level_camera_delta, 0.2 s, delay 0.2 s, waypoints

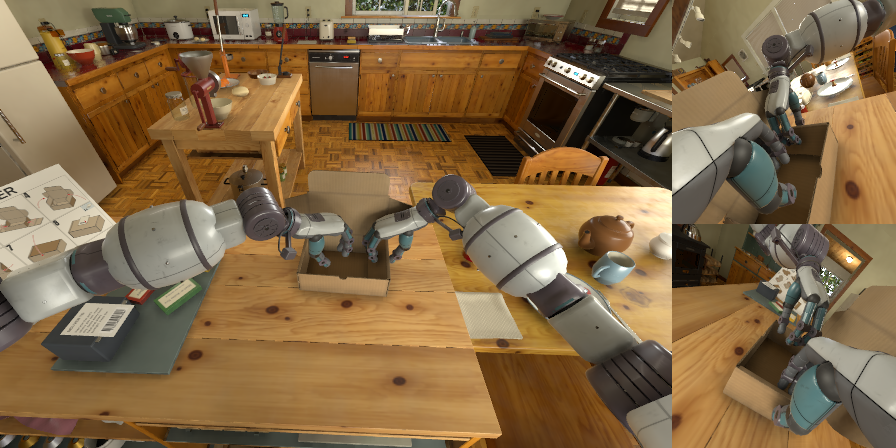R 132 589 536, -13 99 1, -99 -13 10, 27, tips 21 34 153, 30 81 155, 6 81 154. L -4 548 502, 19 98 9, -81 21 -55, 34, tips 21 -31 153, 30 -85 155, 6 -86 154. Base. Head 9 41. Camera 648, 0 66 75, 100 0 0

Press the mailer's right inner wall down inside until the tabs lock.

R499503499500500500497t500503499i500500500m500500501 L530500470503466489501t500500500m500500500 B500500500 E501500
